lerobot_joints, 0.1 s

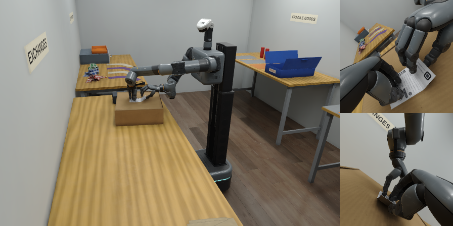R joints 28 24 -67 104 -47 -80 88, 558 10 156, 71 -7 -70, 70 -9 71, 20, tips 17 27 124, 25 63 125, 6 63 124, -14 63 121. L joints 86 35 -86 63 132 -59 -66, 632 2 139, -1 0 -100, 14 99 0, 14, tips 17 -31 123, 25 -62 125, 6 -62 124, -14 -63 121. Torso joints 668. Base. Camera 900 1868 860, -26 -87 -41, -96 28 1
{"right_j1.pos": 28.2, "right_j2.pos": 24.1, "right_j3.pos": -66.6, "right_j4.pos": 103.9, "right_j5.pos": -47.4, "right_j6.pos": -80.4, "right_j7.pos": 88.4, "right_grip.pos": 21, "right_thumb_x.pos": 17.1, "right_thumb_y.pos": 26.7, "right_thumb_z.pos": 124.0, "right_index_x.pos": 24.9, "right_index_y.pos": 62.8, "right_index_z.pos": 124.6, "right_middle_x.pos": 5.6, "right_middle_y.pos": 63.0, "right_middle_z.pos": 124.5, "right_ring_x.pos": -14.0, "right_ring_y.pos": 63.1, "right_ring_z.pos": 121.1, "left_j1.pos": 86.4, "left_j2.pos": 34.6, "left_j3.pos": -86.4, "left_j4.pos": 63.5, "left_j5.pos": 132.4, "left_j6.pos": -59.3, "left_j7.pos": -65.9, "left_grip.pos": 15, "left_thumb_x.pos": 16.6, "left_thumb_y.pos": -31.1, "left_thumb_z.pos": 123.0, "left_index_x.pos": 24.8, "left_index_y.pos": -61.8, "left_index_z.pos": 124.8, "left_middle_x.pos": 5.6, "left_middle_y.pos": -62.2, "left_middle_z.pos": 124.4, "left_ring_x.pos": -14.0, "left_ring_y.pos": -62.6, "left_ring_z.pos": 120.7, "t1.pos": 668.2, "forward.pos": 0.0, "left.pos": 0.0, "turn_left.pos": 0.0}

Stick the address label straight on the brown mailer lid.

{"right_j1.pos": 28.0, "right_j2.pos": 24.0, "right_j3.pos": -66.6, "right_j4.pos": 104.4, "right_j5.pos": -47.5, "right_j6.pos": -80.8, "right_j7.pos": 88.0, "right_grip.pos": 19, "right_thumb_x.pos": 16.1, "right_thumb_y.pos": 29.2, "right_thumb_z.pos": 124.0, "right_index_x.pos": 24.5, "right_index_y.pos": 62.4, "right_index_z.pos": 124.7, "right_middle_x.pos": 5.6, "right_middle_y.pos": 62.7, "right_middle_z.pos": 124.4, "right_ring_x.pos": -14.3, "right_ring_y.pos": 63.3, "right_ring_z.pos": 121.2, "left_j1.pos": 86.3, "left_j2.pos": 34.5, "left_j3.pos": -86.6, "left_j4.pos": 63.5, "left_j5.pos": 132.2, "left_j6.pos": -59.1, "left_j7.pos": -65.9, "left_grip.pos": 16, "left_thumb_x.pos": 16.9, "left_thumb_y.pos": -30.8, "left_thumb_z.pos": 123.5, "left_index_x.pos": 24.8, "left_index_y.pos": -63.4, "left_index_z.pos": 125.1, "left_middle_x.pos": 5.6, "left_middle_y.pos": -61.4, "left_middle_z.pos": 124.6, "left_ring_x.pos": -14.4, "left_ring_y.pos": -62.7, "left_ring_z.pos": 120.5, "t1.pos": 668.1, "forward.pos": 0.0, "left.pos": 0.0, "turn_left.pos": 0.0}
